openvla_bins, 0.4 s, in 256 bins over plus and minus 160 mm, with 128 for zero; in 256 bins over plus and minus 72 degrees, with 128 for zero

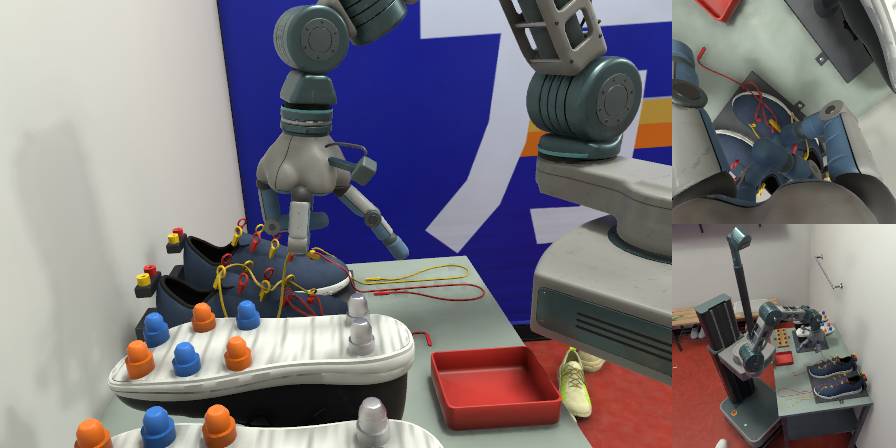R -46 42 656, -7 94 34, -100 -7 -1, 83, tips 0 -126 136, 8 0 135, 0 -23 98, -7 0 135. Base. Camera 433, -7 -94 -34

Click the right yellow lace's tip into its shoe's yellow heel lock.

47 111 122 130 123 159 132 128 128 128 128 128 128 128 128 128 128 128 128 128 128 128
